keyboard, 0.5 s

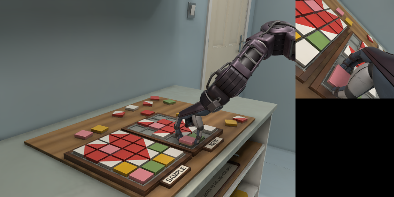R 126 319 726, 0 100 0, -82 0 57, 36, tips 12 13 105, 20 62 106, 5 61 106, -9 36 47, -18 35 43. Base. Camera 360, 1 27 96, 100 -4 0

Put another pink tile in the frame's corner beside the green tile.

> f2 z15 thumb 0 -8 0 index 0 12 0 middle 0 12 0 ring 0 -2 4 little 0 0 1
